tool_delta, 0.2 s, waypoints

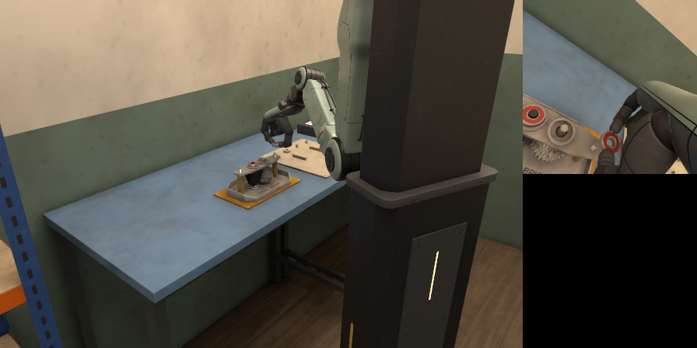R 42 479 1309, 1 100 1, -64 0 77, 15, tips 23 33 129, 24 78 131, 8 55 76, -13 51 67. Base. Camera 593, -1 40 91, 100 2 0

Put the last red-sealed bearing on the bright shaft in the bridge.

R561496517500502485485t500504498i501494498m500499501r500500500 B501500499
